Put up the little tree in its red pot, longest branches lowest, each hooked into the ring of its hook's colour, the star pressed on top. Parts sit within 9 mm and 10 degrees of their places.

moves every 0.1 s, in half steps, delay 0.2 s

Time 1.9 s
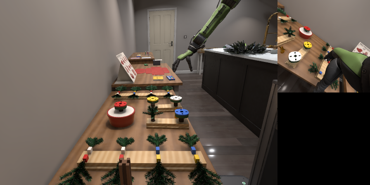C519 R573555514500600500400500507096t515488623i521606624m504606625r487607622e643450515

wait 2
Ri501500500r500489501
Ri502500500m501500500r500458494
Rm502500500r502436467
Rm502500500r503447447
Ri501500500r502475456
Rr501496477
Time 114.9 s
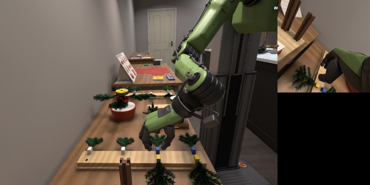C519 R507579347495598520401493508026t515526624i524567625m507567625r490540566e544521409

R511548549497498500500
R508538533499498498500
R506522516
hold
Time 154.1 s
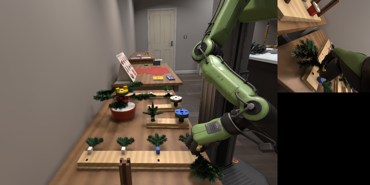C519 R542591356494589545400494499009t515535624i524559625m506558625r490541558e562517402

R457464479513460499500
R469472482510468499500
R482484492506480500500
R495494497
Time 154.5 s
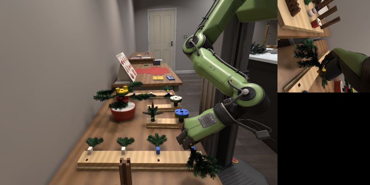C519 R532582352481585549404496471009t515535624i524559625m506558625r490542556e553512403

hold
hold
hold
R500498500
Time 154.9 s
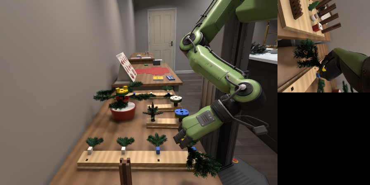C519 R530580351477584550407497462009t515535624i524559625m506558625r490542556e551510404

R500490500e502490499
R501474502e502476499
R501458502e500462500
R500446503e497454500
R498444501e497450500
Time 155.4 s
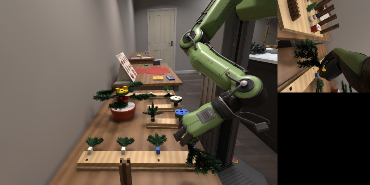C519 R530577351477584550407497462009t515535624i524559625m506558625r490542556e551508404

R498450501e499454498
R500454500e502456499
R500462500e504458499
R500476500e504470499
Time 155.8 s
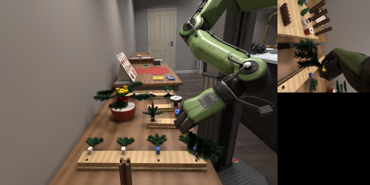C519 R530566351476583550407496462009t515535624i524559625m506558625r490542556e551497404

hold
hold
Rt502519493i498491497m500489495r500501500
hold
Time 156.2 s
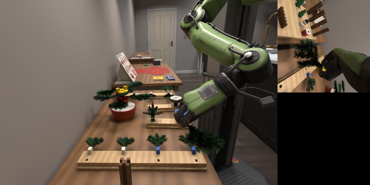C519 R530561351477584550407497463009t515535624i524559625m506558625r490542556e551491404

hold
B500500498
B500500490
B500500478
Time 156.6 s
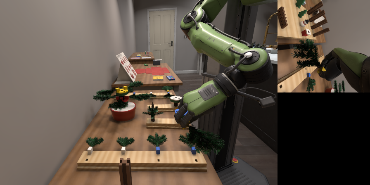C519 R530561351477584550407497462009t515535624i524559625m506558625r490543556e551491404

B500500465
R500500503 B500500455
R500500503 B500500445
R500500503 B500500437
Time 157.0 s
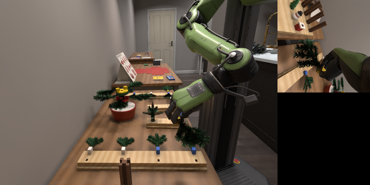C519 R523561359481584551405497469009t515535624i524559625m506558625r490543556e549491409

B500500430
B500500425
B500500421
B500500419
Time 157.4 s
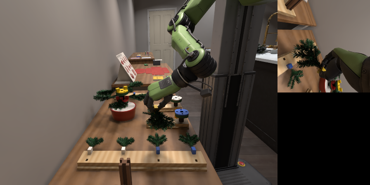C519 R508561383490584554401497488009t515535624i524559625m506558625r490543556e543491426

B500500419
B500500420
B500500424
B500500428
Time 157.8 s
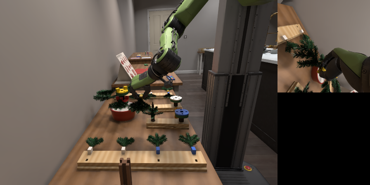C519 R496562415503584555401497511009t515535624i524559625m506558625r490543556e540491448

B500500435
B500500444
B500500453
B500500463
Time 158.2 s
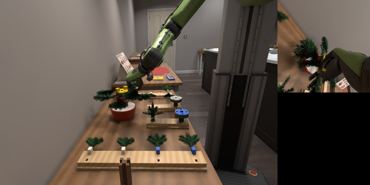C519 R492562445515584553405497531009t515535624i524559625m506558625r490543556e542491469

B500500474
R500498497 B500500487
hold
hold
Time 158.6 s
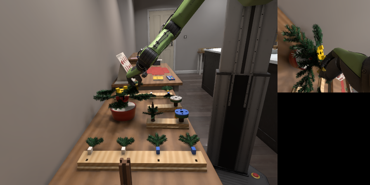C519 R492562459520584551409497540009t515535624i524559625m506558625r490543556e544491480

hold
hold
hold
R479494497498488501500
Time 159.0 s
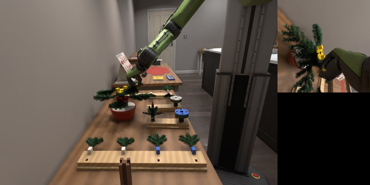C519 R492561459520584551409497540009t515535624i524559625m506558625r490543556e545491481

R457486493497474503500
R440480489493460504500
R433478484491452505500
R433478482491446505500
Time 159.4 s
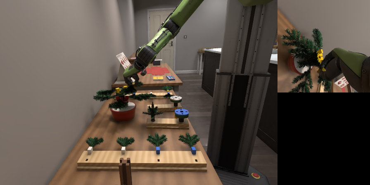C519 R486560458513585552404497529009t515535624i524559625m506558625r490543556e543489482

R438480478494442505500
R448484477493440504500
R456488477493440504500
R469492480493440501500
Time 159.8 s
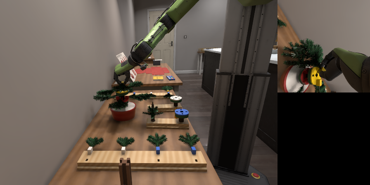C519 R471555454490587548401494489009t515535624i524559625m506558625r490543556e538481488

R480496483493442498500
R493500492493448495500
R505504503493456492500
R516510518496470490500
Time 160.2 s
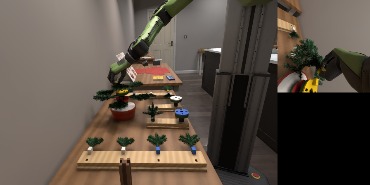C519 R464554450472589535414493450009t515535624i524559625m506558625r490543556e534471495

R519512528501484492500
R513508523t501519494
hold
R501500502500500500500
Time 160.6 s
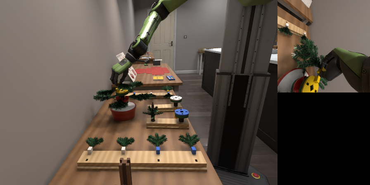C519 R467556453472591529425497434009t515535624i524559625m506558625r490543556e531463499

hold
hold
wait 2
R512504508500504497500
R523508517498508494500
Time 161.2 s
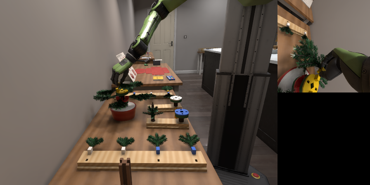C519 R467557454472592529425498434009t515535625i524559625m506558625r490543556e531462500

R528512523499506493500
R527516522500504494500
R520518514502502496500
R511516506
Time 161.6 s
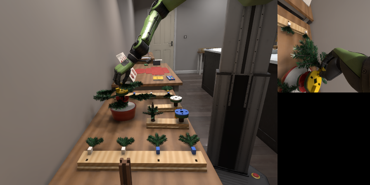C519 R471558457476593529422499437009t515535625i524559625m506558625r490543556e532461501

R504512502
R503510500
R501512502
R500514500
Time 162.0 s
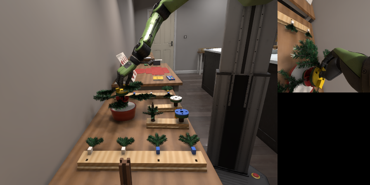C519 R474562459478593530422501438009t515535625i524559625m506558625r490543556e534463502

R500510500
hold
hold
hold
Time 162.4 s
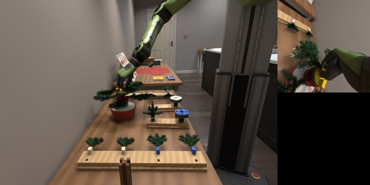C519 R474564459478593530422501438009t515535625i524559625m506558625r490543556e536467502

R500504500
R500510500499498498500
R501512502
R502510499
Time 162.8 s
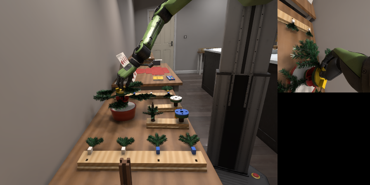C519 R474565459478593530422501438009t515535625i524559625m506558625r490543556e536467502

hold
Rt500515495i499494498m500492496
Rt500505499i500498500m500497499
Rt500499500i500501500m500501500
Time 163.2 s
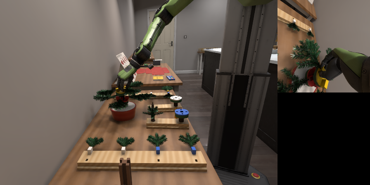C519 R474566459478593529422501437009t515535625i524559625m506558625r490543556e538469501

Rt500498500i500502500m499502500
Rt500497500i500503500m500503500
Rt500496500i500504500m500504500
Rt500494500i500505500m500506500r500498504
